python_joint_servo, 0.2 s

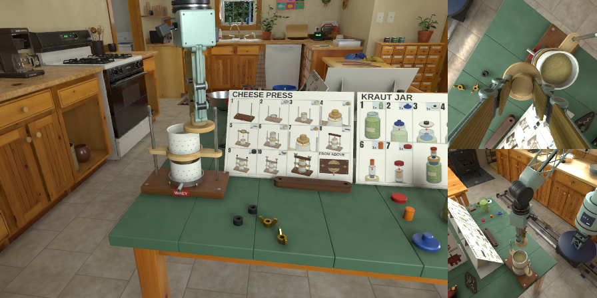R joints 6 40 90 -1 50 57, 862 -90 273, -1 -1 -100, 88 47 -1, 43. Torso joints 144. Base. Camera 132 -280 491, 90 15 -40, 16 -99 -2
arm.servo_j([0.104, 0.696, 1.579, -0.014, 0.871, 0.989])
arm.gripper.move(0.043)
torso.move(0.144)
base.move(0.000, 0.000, 0.000)

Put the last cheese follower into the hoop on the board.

arm.servo_j([0.063, 0.736, 1.499, 0.003, 0.908, 0.993])
arm.gripper.move(0.033)
